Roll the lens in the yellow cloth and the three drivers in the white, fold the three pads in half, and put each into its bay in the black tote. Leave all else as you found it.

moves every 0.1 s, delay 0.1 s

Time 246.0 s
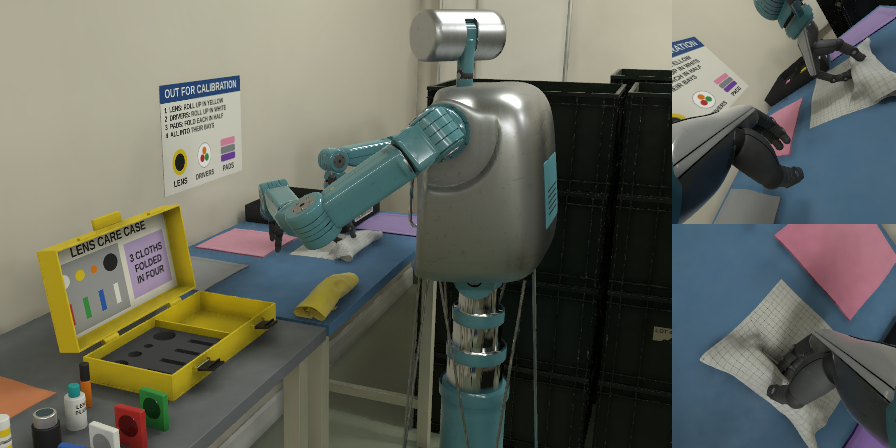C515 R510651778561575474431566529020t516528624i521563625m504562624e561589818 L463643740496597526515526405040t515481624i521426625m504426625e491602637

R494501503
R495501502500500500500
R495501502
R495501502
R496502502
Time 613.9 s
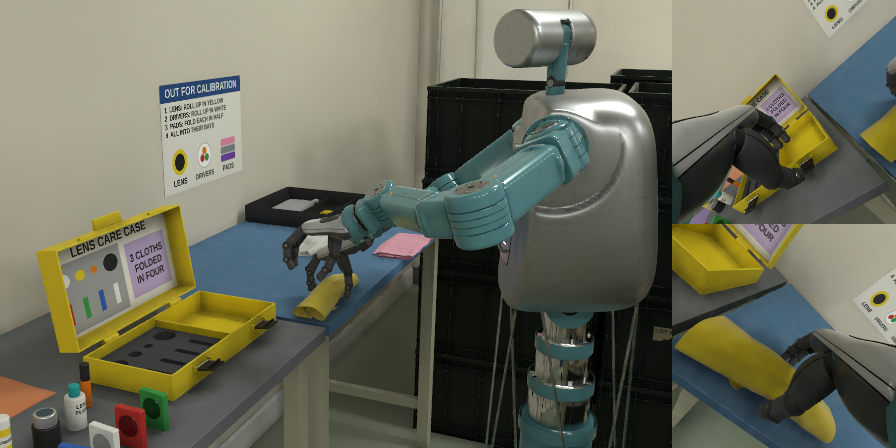C515 R499653677494600503408494539072t515504625i521591626m504589625e572608722 L489621619468594511589534470044t515483625i521423625m504423626e558573540

Rt500505500i500497500m500498500
Rt500501500i500499500
Rt500503500i500496500m500496500
Rt500499500i500500499m500499500
Rt500506500i500496500m500498500
Rt500501500i500498500
Rt500502500i500497500m500498500
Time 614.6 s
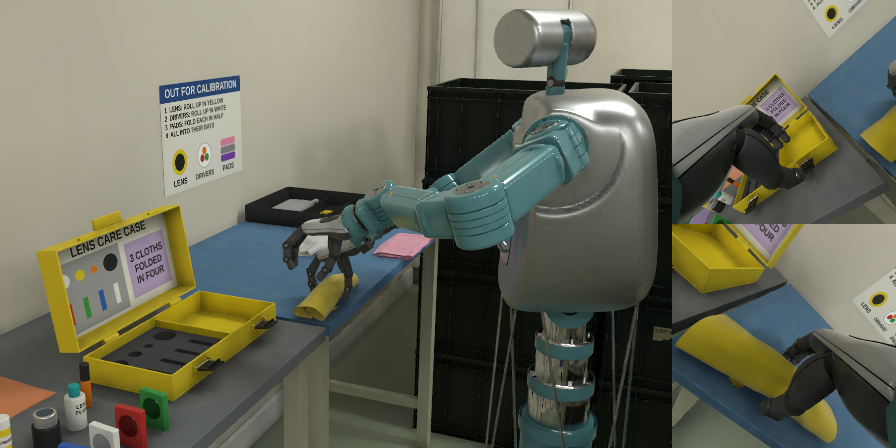C515 R499653676494600503408493539064t515507625i521586625m505585625e572608722 L489621619468594511589534470044t515483625i521423625m504423626e558573540

Rt500507500i500493500m500495500
Rt500504500i500496500m500496500
Rm500499500
Rt500507499i500494499m500496499
Rt501512498i500491499m500495499
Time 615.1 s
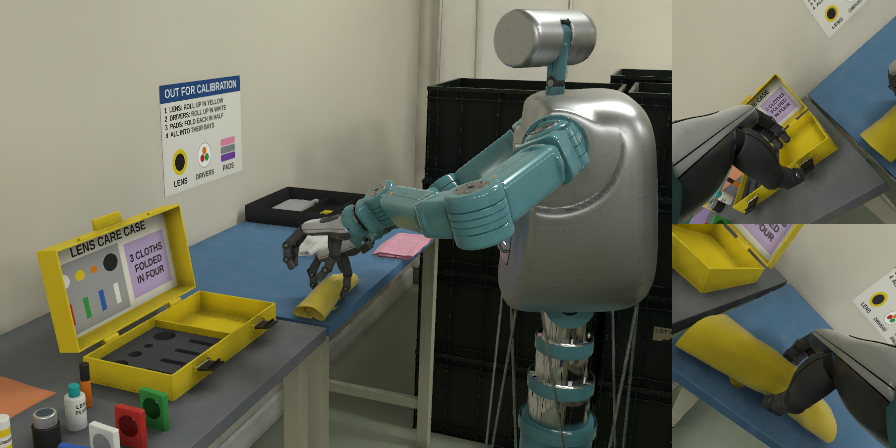C515 R499653676494600503408493539052t515514625i521580625m505581625e572608722 L489621619468594511589534470044t515483625i521423625m504423626e558573540

Rt501517497i500488499m500492499
Rt501516497i500489499m500493499
Rt501516497i499488498m500493499
Rt501517497i499487498
Rt501518497m500493499
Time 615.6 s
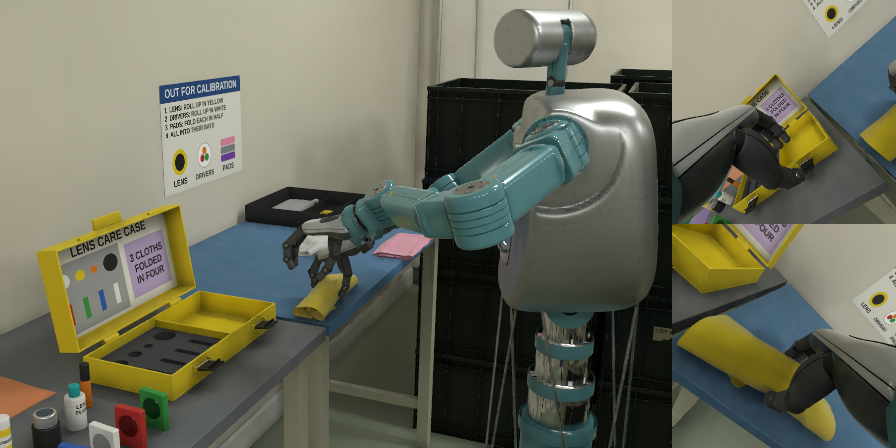C515 R499653676494600503408493539042t515518624i521575625m505576625e572608722 L489621619468594511589534470044t515483625i521423625m504423626e558573540

hold
Ri500487498m500493499
Rt502519496
Rm500492498
Rt501520496i500487497
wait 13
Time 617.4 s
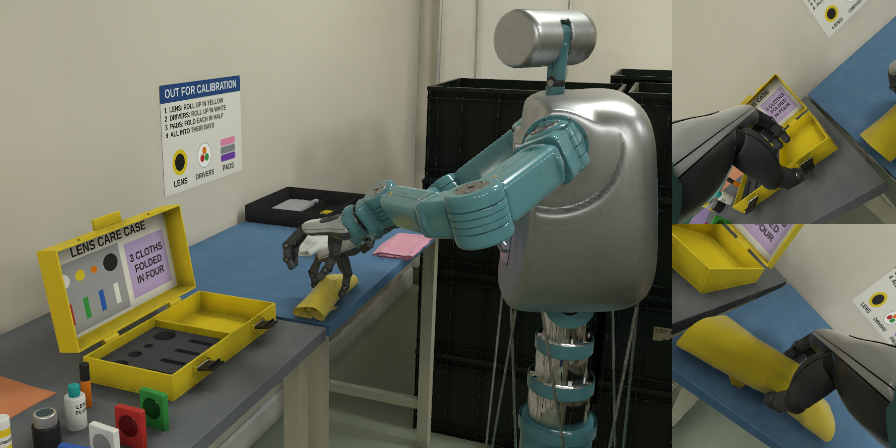C515 R499653676494600503408493539042t515518624i522574625m504575625e572608722 L489621619468594511589534470044t515483625i521423625m504423626e558573540

hold
hold
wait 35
R499499500
R499498500
R499496500
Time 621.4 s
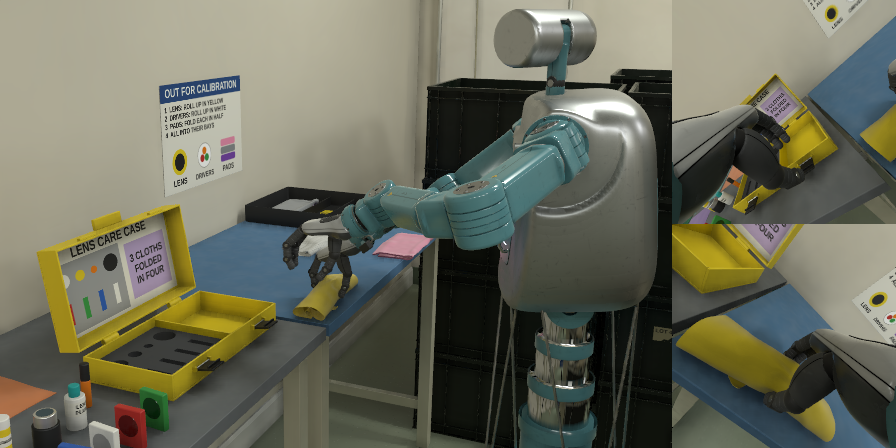C515 R499653676494600503408493539042t515518624i522574625m504575625e572608722 L489621619468594511589534470044t515483625i521423625m504423626e558573540

R499495501
R499494501
R499493501
R499492501
R499492501
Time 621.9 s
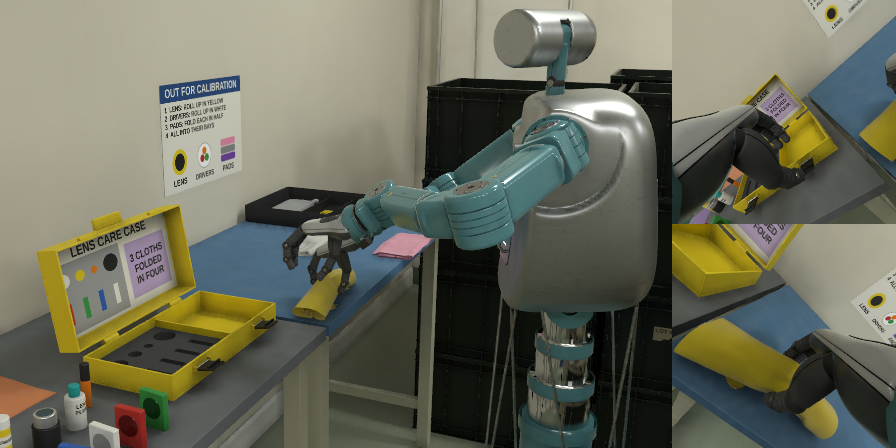C515 R499651677494600503408493539042t515517624i522574625m505574625e572608722 L489621619468594511589534470044t515483625i521423625m504423626e558573540

R498492501
R497491502
R496490503
R495490504499500499500m500493499
R493489504
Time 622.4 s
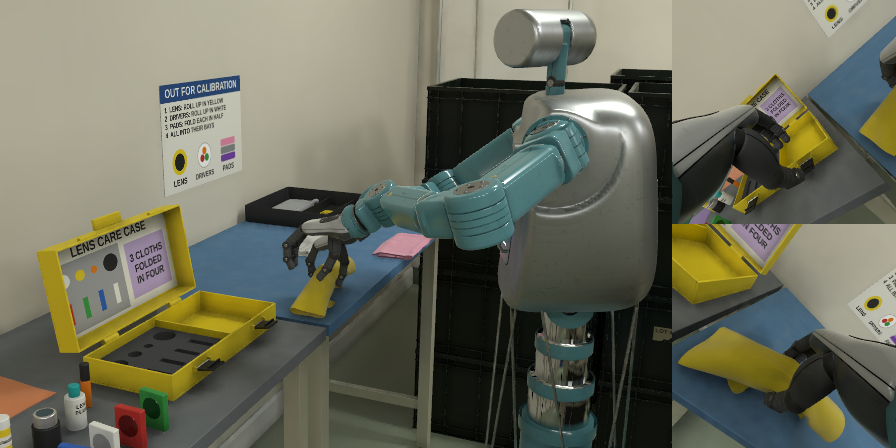C515 R497646678494600503408493539042t515517624i522574625m505574625e571606723 L489621619468594511589534470044t515483625i521423625m504423626e558573540

R493489505
R493489505500500499500i499487498
R493489505
R493490504499500499500e494491503
R493491504t502521496i499486497
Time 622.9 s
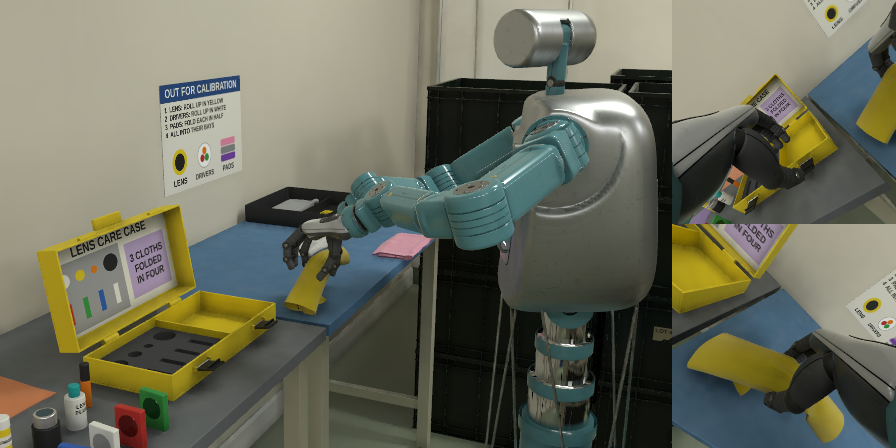C515 R493641680496600502408496539042t515518624i521574626m504574625e568603724 L489621619468594511589534470044t515483625i521423625m504423626e558573540

R495493504m500493498
R496493503
hold
hold
hold
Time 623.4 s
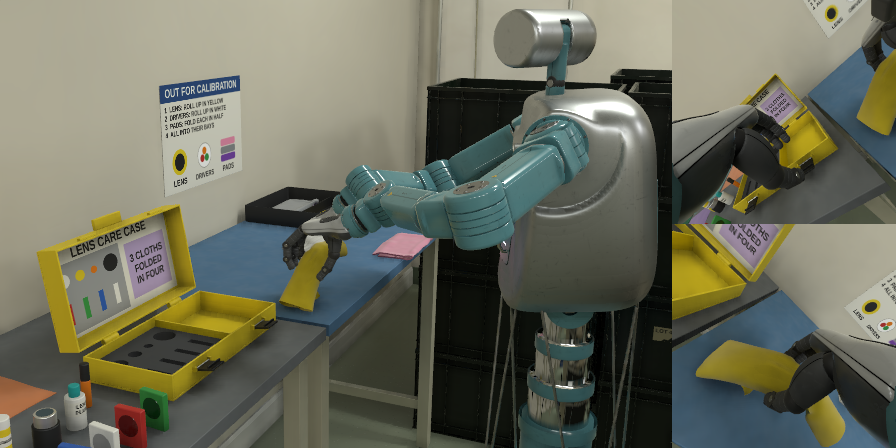C515 R491638682496600501408496539042t515517624i521574626m504574625e566600724 L489621619468594511589534470044t515483625i521423625m504423626e558573540

hold
hold
hold
hold
hold
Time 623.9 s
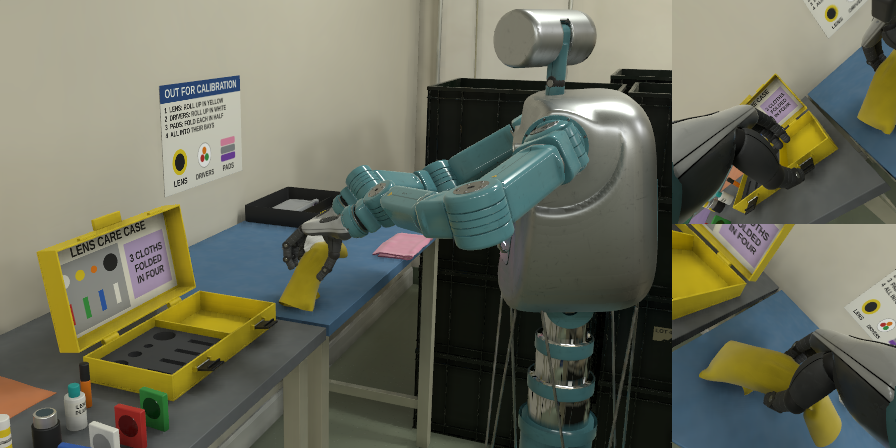C515 R491638682496600501408496539042t515517624i521574626m504573625e567600724 L489621619468594511589534470044t515483625i521423625m504423626e558573540

hold
hold
Rm500494499
hold
hold
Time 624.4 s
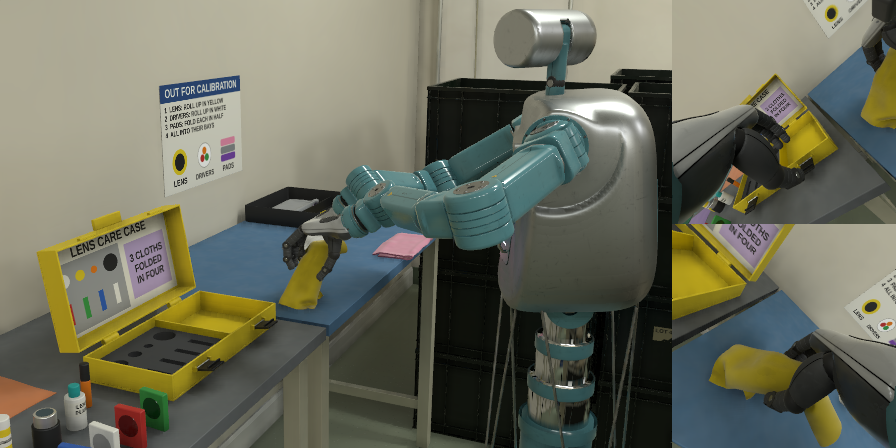C515 R491638682496600501408496539041t515518624i521574626m504572625e567600724 L489621619468594511589534470044t515483625i521423625m504423626e558573540

hold
hold
hold
hold
Ri500485497
hold
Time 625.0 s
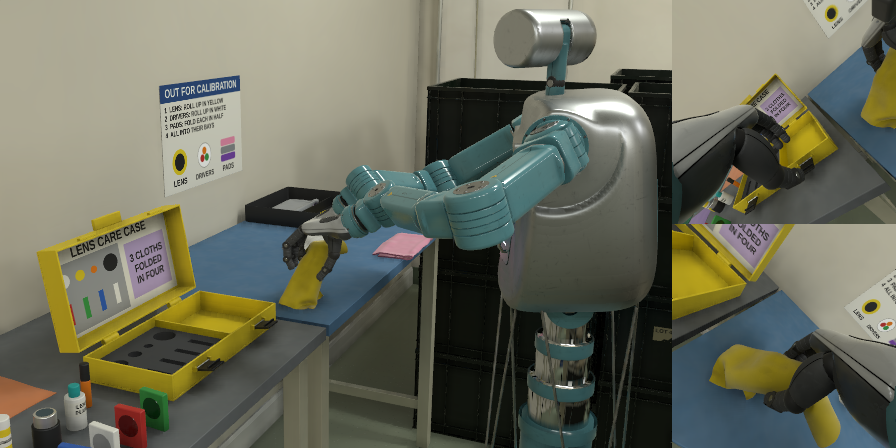C515 R491638682496600501408496539041t515518625i521574626m504572625e567600724 L489621619468594511589534470044t515483625i521423625m504423626e558573540

hold
hold
R500499500500500499500
Rt502521496m500494499
hold
